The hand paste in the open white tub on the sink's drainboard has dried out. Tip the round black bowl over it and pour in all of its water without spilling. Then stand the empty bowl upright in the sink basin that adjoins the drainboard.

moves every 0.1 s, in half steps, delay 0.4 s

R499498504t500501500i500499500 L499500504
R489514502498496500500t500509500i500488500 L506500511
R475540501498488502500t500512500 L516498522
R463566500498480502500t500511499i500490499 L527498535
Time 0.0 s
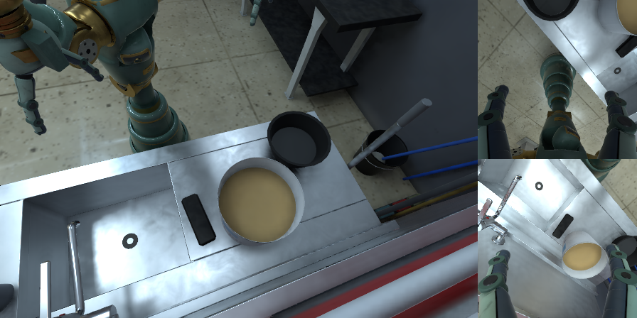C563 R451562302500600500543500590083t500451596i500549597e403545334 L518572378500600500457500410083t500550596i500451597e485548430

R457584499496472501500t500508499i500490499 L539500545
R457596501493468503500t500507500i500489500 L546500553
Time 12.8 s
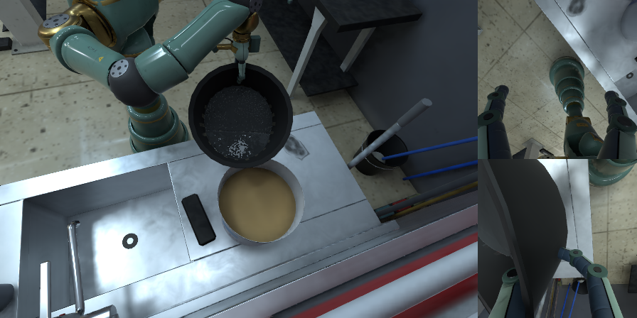C563 R508602358503599487480514597000t500495596i500503596e458583332 L540572402500600500457500410083t500550596i500451597e494554439

hold
hold
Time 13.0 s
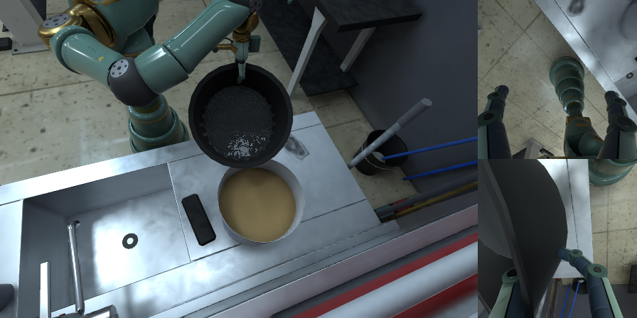C563 R508602358503599487480514597000t500495596i500503596e458583332 L540572402500600500457500410083t500550596i500451597e494554439

Rt500531469
hold
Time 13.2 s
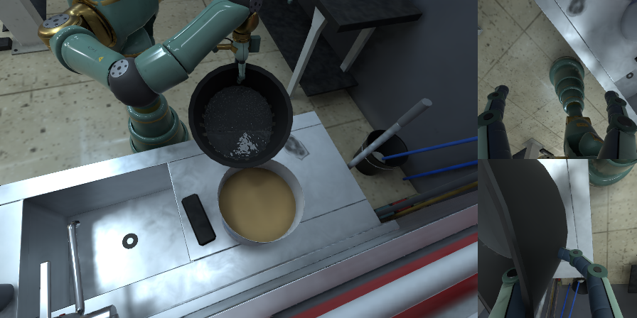C563 R508602358503599487480514597000t500495596i500503596e458583332 L540572402500600500457500410083t500550596i500451597e494554439

hold
R503498497503502503500
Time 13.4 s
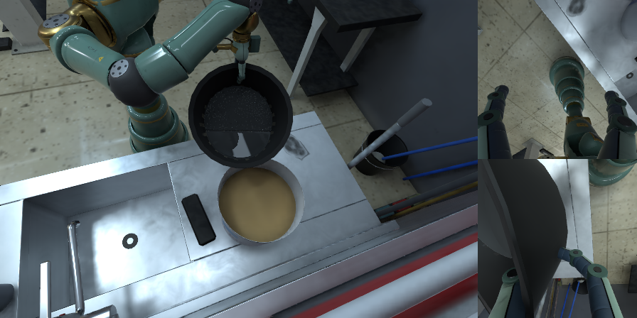C563 R508602358503599487480514597000t500495596i500503596e458583332 L540572402500600500457500410083t500550596i500451597e494554439

R510500490510504502500e502498502
R518498483516504501500e498492502
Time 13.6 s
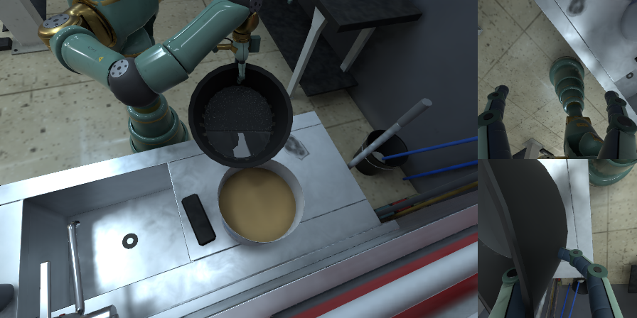C563 R508602358503599487480514597000t500495596i500503596e458583332 L540572402500600500457500410083t500550596i500451597e494554439

R522494476520504502500e503486507
R522488474520504502500e500488508
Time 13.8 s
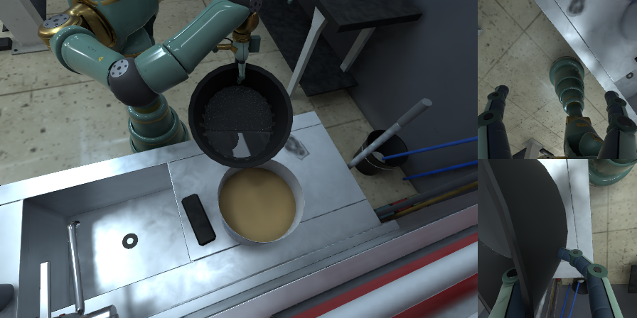C563 R508602358502599488481512597000t500495596i500503596e458583332 L540572402500600500457500410083t500550596i500451597e494554439

R522484476519502498500e500488508
R519484478517502496500e500488508
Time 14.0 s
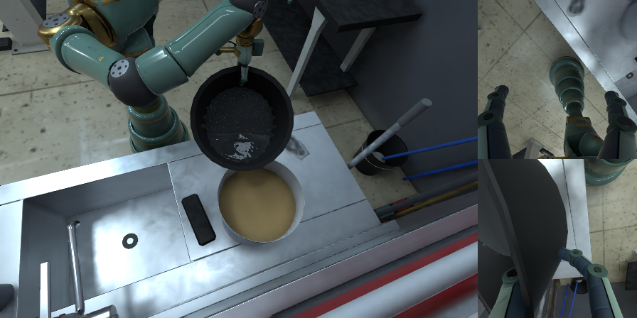C563 R511603356501600495482505598000t500495596i500503596e457582331 L540572402500600500457500410083t500550596i500451597e494553439

R519484480518504494500e504490511
R518484482516504491500
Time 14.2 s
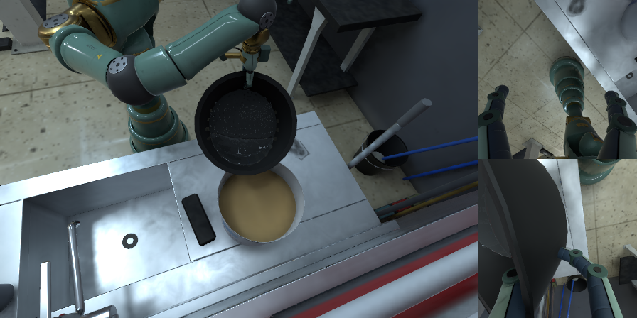C563 R514602353500600504484496599000t500495596i500503596e457581332 L540572401500600500457500410083t500550596i500451597e494554439

R516484481514506491500
R514484481514508491500
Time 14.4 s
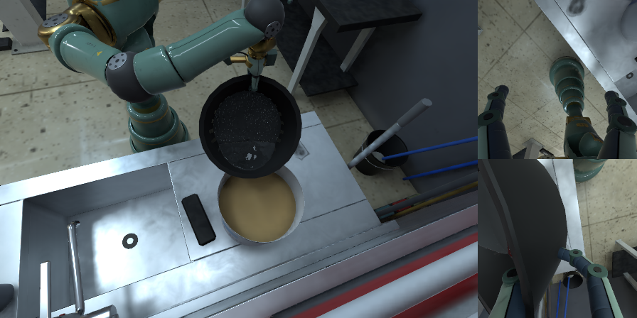C563 R516600351501599512484488598000t500495596i500503596e457580332 L540572401500600500457500410083t500550596i500451597e494553439

R512486482514510491500
R510488484514512491500
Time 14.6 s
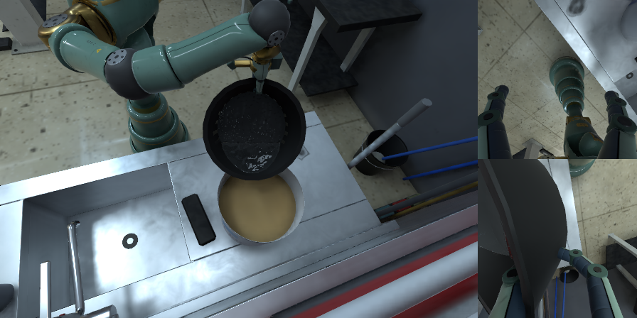C563 R519599348505598520486481597000t500495596i500503596e457579333 L540572402500600500457500410083t500550596i500451597e494554438

R507488485514514493500
R507488485514514493500
